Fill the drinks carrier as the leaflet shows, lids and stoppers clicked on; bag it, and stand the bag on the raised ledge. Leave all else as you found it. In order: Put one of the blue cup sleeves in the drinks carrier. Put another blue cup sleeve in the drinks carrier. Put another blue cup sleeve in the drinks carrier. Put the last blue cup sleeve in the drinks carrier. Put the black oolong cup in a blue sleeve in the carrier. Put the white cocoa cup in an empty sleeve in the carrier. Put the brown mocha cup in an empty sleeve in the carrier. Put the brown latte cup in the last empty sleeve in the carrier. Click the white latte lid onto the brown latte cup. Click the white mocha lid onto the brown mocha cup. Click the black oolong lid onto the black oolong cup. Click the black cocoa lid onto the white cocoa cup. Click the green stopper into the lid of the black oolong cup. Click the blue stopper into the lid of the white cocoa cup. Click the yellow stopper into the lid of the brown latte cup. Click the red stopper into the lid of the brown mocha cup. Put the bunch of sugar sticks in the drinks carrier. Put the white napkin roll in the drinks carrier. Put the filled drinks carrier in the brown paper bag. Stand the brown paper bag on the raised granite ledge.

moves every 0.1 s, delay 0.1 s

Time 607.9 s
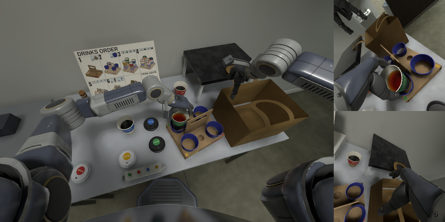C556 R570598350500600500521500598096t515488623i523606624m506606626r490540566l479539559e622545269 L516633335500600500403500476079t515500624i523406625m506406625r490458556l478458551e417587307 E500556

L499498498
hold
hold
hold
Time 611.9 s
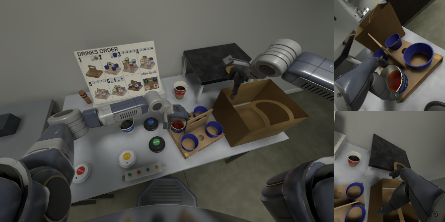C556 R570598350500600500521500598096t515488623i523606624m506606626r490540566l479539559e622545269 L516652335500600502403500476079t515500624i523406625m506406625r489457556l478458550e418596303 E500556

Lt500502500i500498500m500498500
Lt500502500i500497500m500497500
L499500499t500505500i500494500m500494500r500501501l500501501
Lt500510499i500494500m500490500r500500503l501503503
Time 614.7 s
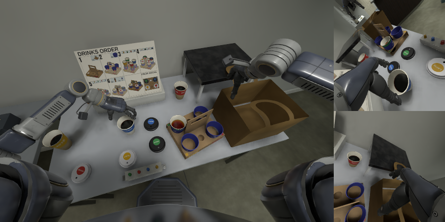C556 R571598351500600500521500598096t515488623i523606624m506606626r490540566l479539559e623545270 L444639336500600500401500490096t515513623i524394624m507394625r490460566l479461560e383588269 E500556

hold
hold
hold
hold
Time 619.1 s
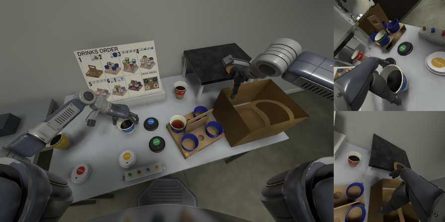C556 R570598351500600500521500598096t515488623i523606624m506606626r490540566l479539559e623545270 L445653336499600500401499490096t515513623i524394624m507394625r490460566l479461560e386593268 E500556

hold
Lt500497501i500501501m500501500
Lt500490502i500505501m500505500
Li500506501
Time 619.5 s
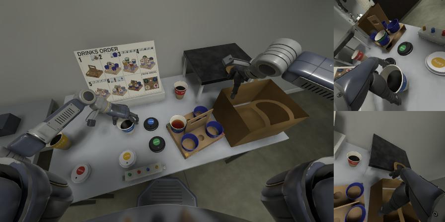C556 R570598351500600500521500598096t515488623i523606624m506606626r490540566l479539559e623545270 L445653336499600500401499490096t515512623i524395624m507394625r490460566l479461560e386593268 E500556

Li500507501m500505500
Lt500502500i500505500m500505500
Li500504500m500505500
Li500504500m500505500
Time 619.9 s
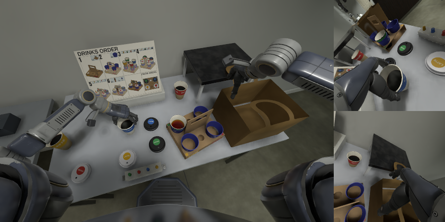C556 R570598351500600500521500598096t515488623i523606624m506606626r490540566l479539559e623545270 L445653336499600500401499490088t515505625i523403626m506401625r490460566l479461560e386593268 E500556

Li500504500m500505500
Lt500501500i500499500m500505500
Lm500500499
Lt500491502i500504500m500503500r500500499l500500499
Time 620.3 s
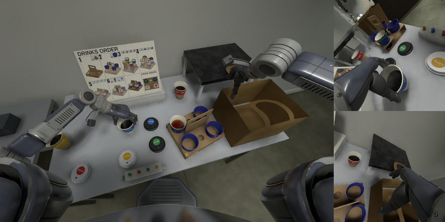C556 R570598351500600500521500598096t515488623i523606624m506606626r490540566l479539559e623545270 L445653336499600500401499490088t515509624i523406626m506406625r490460566l479461560e386593268 E500556

Lt501482504i500509501m500506500r500500497l500500497
Lt501478503i500511501m500511500l501500497
Lr500500497
Lt501481502m500511499r500500497l501499498
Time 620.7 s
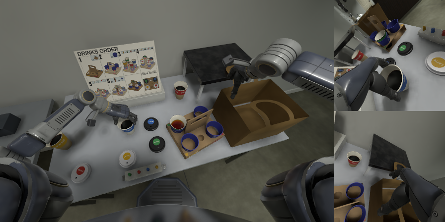C556 R570598351500600500521500598096t515488623i523606624m506606626r490540566l479539559e623545270 L445653336499600500401499490084t515505625i524407626m506406625r490460564l479461557e386593268 E500556

L501492499t500483502i499511500l500500498
L500479499r500500497l500500498
L504469500l500500498
L512464500500499500500r500499497l500499498
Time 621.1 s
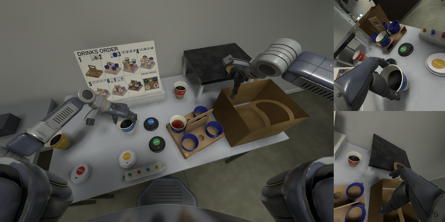C556 R570598350500600500521500598096t515488623i523606624m506606626r490540566l479539559e623545269 L445649336499600500401499490081t515503625i524407625m506407625r490460561l479461555e385592268 E500556

L522462503500498500500e498483516
L531463505500497500500e501482523
L536465505500497500500i499510501r500499498l500499498e505484527
L539466505500497500500e507484529
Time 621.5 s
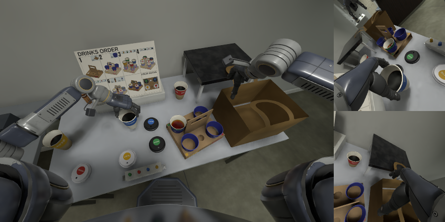C556 R571598351500600500521500598096t515488623i523606624m506606626r490540566l479539559e623545270 L454633338499600500401499487081t515504625i524408625m506407625r490459558l478460553e384585275 E500556

L541470506500497499500e511484531
L544475506500496499500r500498499e516486533
L546482507501496500500e521489534
L548489507501497500500e524489534
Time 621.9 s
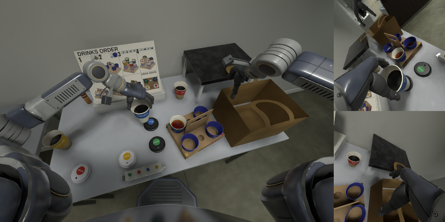C556 R570598350500600500521500598096t515488623i523606624m506606626r490540566l479539559e623545269 L472620341499600500402499482081t515503625i524407626m506407625r490458556l478459551e389578288 E500556

L550494507500496499500
L550497507500496500500
L549498507501497500500
L549498508501497499500e537493527
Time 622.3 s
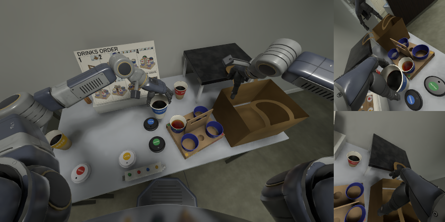C556 R570598350500600500521500598096t515488623i523606624m506606626r490540566l479539559e623545269 L494617344499600499403499476081t515503625i524407626m506407625r490457556l478459551e402574303 E500556

L549499508501496499500e539492525
L549499507501496500500e541493522
L549499507500497500500e544494519
L549499508500497499500e546494516
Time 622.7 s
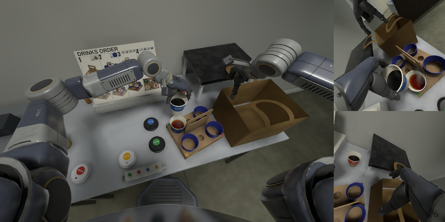C556 R570598350500600500521500598096t515488623i523606624m506606626r490540566l479539559e622545269 L517617348499600500404499471081t515503625i524407626m506407625r490457556l478459551e420571314 E500556

L549500508501497499500
L548502507501497500500
L544510507501496500500
L538522506501496499500e541506500
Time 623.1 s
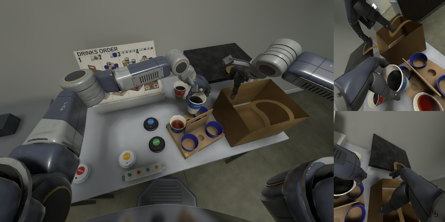C556 R570598350500600500521500598096t515488623i523606624m506606626r490540566l479539559e622545269 L539618351499600499406499467081t515503625i524407626m506407625r490457556l478459551e441569319 E500556

L525530504
L511533502501499500500
L501525500
L498510499
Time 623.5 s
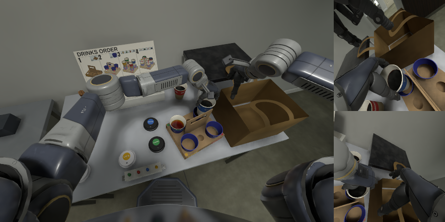C556 R570598350500600500521500598096t515488623i523606624m506606626r490540566l479539559e622545269 L551630353499600499407499464081t515503625i524407626m506407625r490457556l478459551e454574318 E500556

hold
hold
hold
L499499499
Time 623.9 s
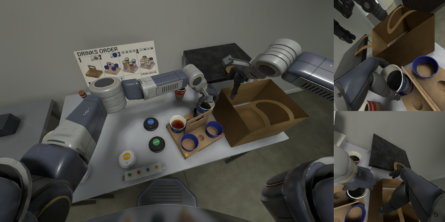C556 R570598350500600500521500598096t515488623i523606624m506606626r490540566l479539559e622545269 L552633353499600500407499463081t515503625i524407626m506407625r490457556l478459551e455576318 E500556

hold
Lt499484502i499511501m500511500
hold
hold
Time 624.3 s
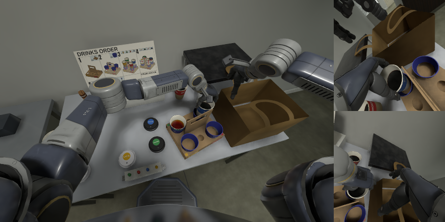C556 R570598350500600500521500598096t515488623i523606624m506606626r490540566l479539559e622545269 L552633354499600500407499463081t515504625i524408626m506407625r490457556l478459551e454576318 E500556

hold
hold
hold
hold
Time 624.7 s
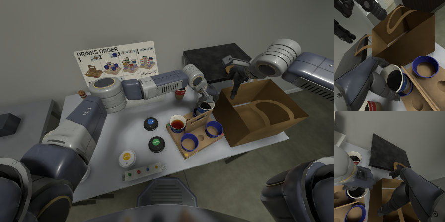C556 R570598350500600500521500598096t515488623i523606624m506606626r490540566l479539559e622545269 L552633354499600500407499463081t514504625i524408626m506407626r490457556l478459551e454576318 E500556

hold
Lt501484502m500510499
hold
hold
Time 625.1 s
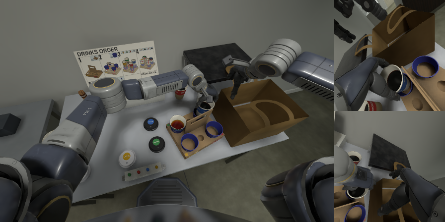C556 R570598350500600500521500598096t515488623i523606624m506606626r490540566l479539559e622545269 L552633354499600500407499463081t514504625i524408626m506407626r490457556l478459551e454576318 E500556

L497510500500499499500
L496521500
L497524500
L500519500501500500500e505507497
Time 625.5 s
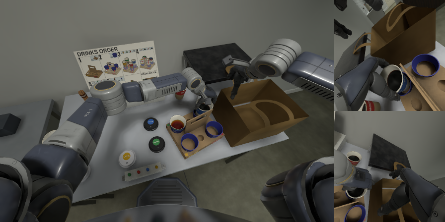C556 R570598350500600500521500598096t515488623i523606624m506606626r490540566l479539559e622545269 L551638354500600500407500463081t515504625i524408626m506407625r490457556l478459551e454579317 E500556

L501512499e506502499
L501507498
L500509498
L498513499
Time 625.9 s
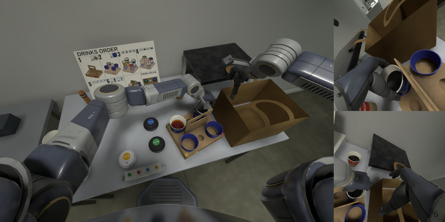C556 R570598350500600500521500598096t515488623i523606624m506606626r490540566l479539559e622545269 L552645354500600500407500463081t515504625i524408626m506407625r490457556l478459551e456581316 E500556

L497514499
L498512499
L499507499
hold
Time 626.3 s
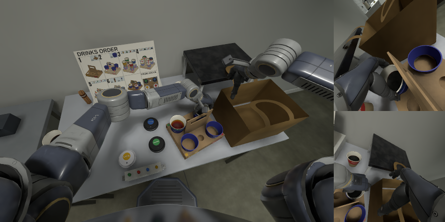C556 R570598350500600500521500598096t515488623i523606624m506606626r490540566l479539559e622545269 L551652354500600500407500463081t515504625i524408626m506407625r490457556l478459551e457584315 E500556

hold
hold
hold
hold
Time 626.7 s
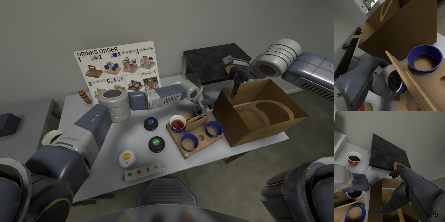C556 R570598350500600500521500598096t515488623i523606624m506606626r490540566l479539559e622545269 L551652354500600501407500463081t515504625i524408626m506408625r490457556l478459551e457585315 E500556

hold
hold
hold
hold
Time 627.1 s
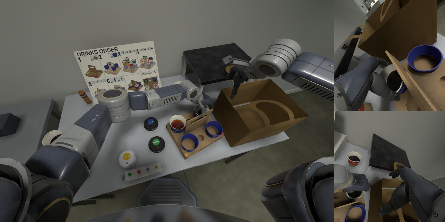C556 R570598350500600500521500598096t515488623i523606624m506606626r490540566l479539559e622545269 L551652354500600500407500463081t515504625i524408626m506408625r490457556l478459551e457585315 E500556

hold
hold
hold
hold
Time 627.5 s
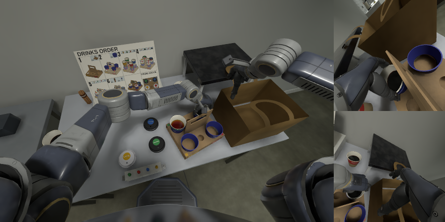C556 R570598350500600500521500598096t515488623i523606624m506606626r490540566l479539559e622545269 L551652354500600500407500463081t515504625i524408626m506408625r490457556l478459551e457585315 E500556

hold
hold
hold
hold
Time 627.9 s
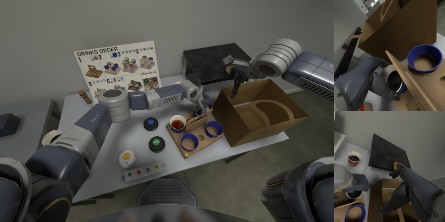C556 R570598350500600500521500598096t515488623i523606624m506606626r490540566l479539559e622545269 L551652354500600500407500463081t515504625i524408626m506408625r490457556l478459551e457585315 E500556

hold
hold
hold
hold
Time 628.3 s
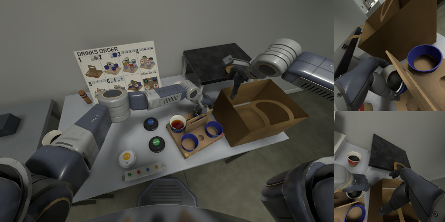C556 R570598350500600500521500598096t515488623i523606624m506606626r490540566l479539559e622545269 L551652354500600500407500463081t515504625i524408626m506408625r490457556l478459551e457585315 E500556

hold
hold
hold
hold
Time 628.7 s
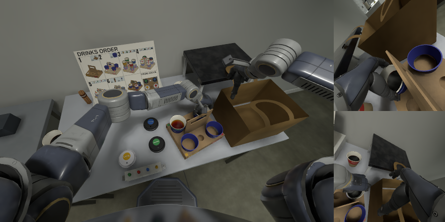C556 R570598350500600500521500598096t515488623i523606624m506606626r490540566l479539559e622545269 L551652354500600500407500463081t515504625i524408626m506408625r490457556l478459551e457585315 E500556

hold
hold
hold
hold
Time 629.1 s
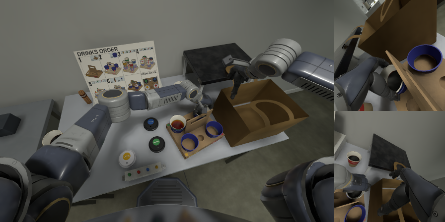C556 R570598350500600500521500598096t515488623i523606624m506606626r490540566l479539559e622545269 L551652354500600500407500463081t515504625i524408626m506408625r490457556l478459551e457585315 E500556

hold
hold
hold
hold
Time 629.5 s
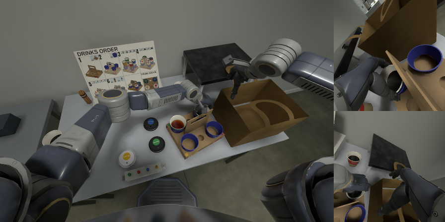C556 R570598350500600500521500598096t515488623i523606624m506606626r490540566l479539559e622545269 L551652354500600500407500463081t515504625i524408626m506408625r490457556l478459551e457585315 E500556

hold
hold
hold
hold
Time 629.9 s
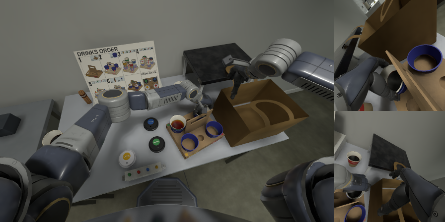C556 R570598350500600500521500598096t515488623i523606624m506606626r490540566l479539559e622545269 L551652354500600500407500463081t515504625i524408626m506408625r490457556l478459551e457585315 E500556

hold
hold
hold
hold
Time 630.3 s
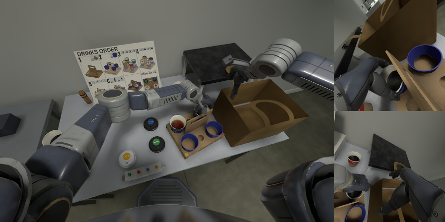C556 R570598350500600500521500598096t515488623i523606624m506606626r490540566l479539559e622545269 L551652354500600500407500463081t515504625i524408626m506408625r490457556l478459551e457585315 E500556

hold
hold
hold
L499498499
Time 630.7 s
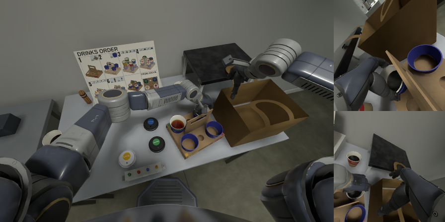C556 R570598350500600500521500598096t515488623i523606624m506606626r490540566l479539559e622545269 L551652354500600500407500463081t515504625i524408626m506408625r490457556l478459551e457585315 E500556

Lt501484503i498510501m501509500
hold
hold
hold
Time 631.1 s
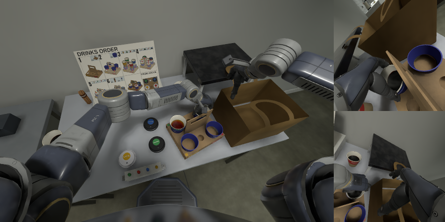C556 R570598350500600500521500598096t515488623i523606624m506606626r490540566l479539559e622545269 L551652354500600500407500463084t515506625i523408626m506407626r490457556l478459551e457585315 E500556

hold
hold
hold
hold
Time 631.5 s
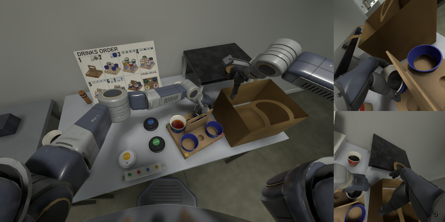C556 R570598350500600500521500598096t515488623i523606624m506606626r490540566l479539559e622545269 L551652354500600500407500463084t515506625i523408626m506407626r490457556l478459551e457585315 E500556

Lt501489502i499507500m500506499
Lt500498501i500502500m500501500
Lt500501500i500499500m500499500
Lt500502499i500497500m500497500
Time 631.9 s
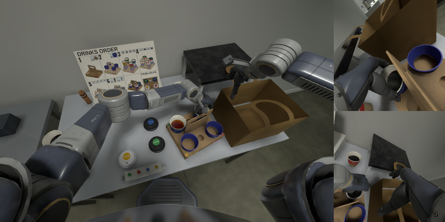C556 R570598350500600500521500598096t515488623i523606624m506606626r490540566l479539559e622545269 L551652354500600500407500463084t515507625i523408626m506407626r490457556l478459551e457585315 E500556

Lt500502499i500496500m500496500
Li500494500m500493500r500501501l500500501
Lt500503500i500494500m500490500r500502504l500501503
Li500493499m500492500l501503504
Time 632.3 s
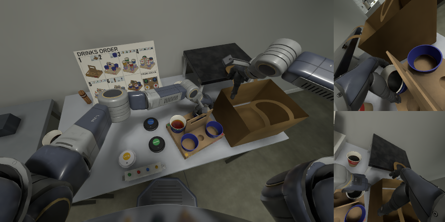C556 R570598350500600500521500598096t515488623i523606624m506606626r490540566l479539559e622545269 L551652354500600500407500463092t515510624i523402626m506402626r490457556l478459551e457585315 E500556

Lt500502500i500495499r500501506l501502505
Lr500501505
Lr500501504l501500502
Lr500500502l500500502
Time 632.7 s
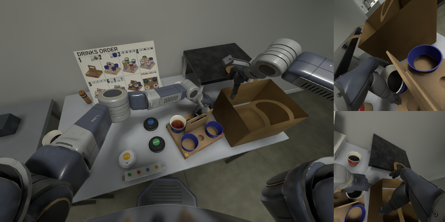C556 R570598350500600500521500598096t515488623i523606624m506606626r490540566l479539559e622545269 L551652354500600500407500463096t515512623i523395625m506394626r490459563l479461556e457585315 E500556

Lr500500502l500500502
hold
Ll500500501
hold
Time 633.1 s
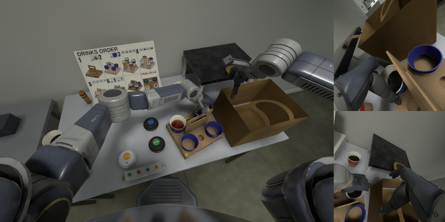C556 R570598350500600500521500598096t515488623i523606624m506606626r490540566l479539559e622545269 L551652354500600500407500463096t515512623i523395624m506394626r490460566l478461559e457585315 E500556

L499496498
L499485498
L497474497
L490467494
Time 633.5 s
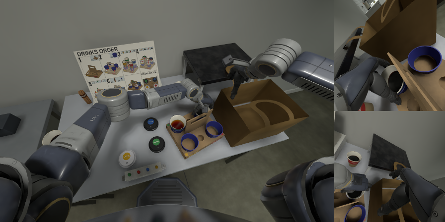C556 R570598350500600500521500598096t515488623i523606624m506606626r490540566l479539559e622545269 L551649354500600500407500463096t515512623i523395624m506394626r490460566l478461559e456583315 E500556

R493502501 L481466490e475485507
R475511510501499500500 L469473484e464486505
R460518518500497500500 L460481479
R454521521500497500500 L455491477
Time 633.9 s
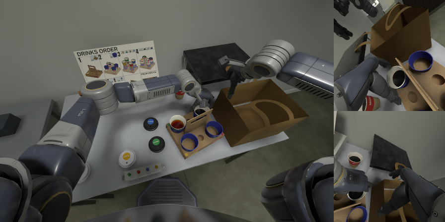C556 R565601353500600500520500598096t515488623i523606624m506606626r490540566l479539559e620546275 L543636350500600501407500463096t515512623i523395624m506394626r490460566l478461559e444577318 E500556

R454522522500497500500e473513544 L453498475499499500500
R456522523501497500500e470512541 L454500473
R459522525501497500500e467514538 L455500473
R464524529501497500500e466516534 L454501474
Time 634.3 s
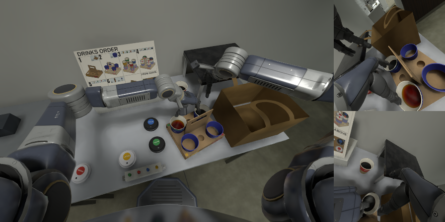C556 R546611363500600500515500599096t515488623i523606624m506606626r490540566l479539559e609552293 L524633340500600501408501462096t515512623i523395624m506394626r490460566l478461559e423578313 E500556

R470525535501497500500e467517528 L454504475
R475525540501497500500e466517525 L455508475
R480525543501497500500e465519522 L456514475499500501500
R483525544501497501500e464520519 L458520477
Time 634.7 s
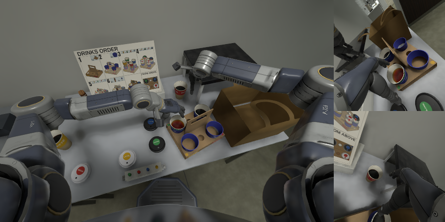C556 R533622379500600499511500599096t515488623i523606624m506606626r490540566l479539559e594559307 L504635329500600501408501461096t515512623i523395624m506394626r490460566l478461559e403580302 E500556

R486526543501497501500e462520517 L461525478
R487529542501497500500e458521514 L464529479
R489527535502498500500e460520511 L466533480
R495515519502499501500e477511505 L467535482499499500500e482502468
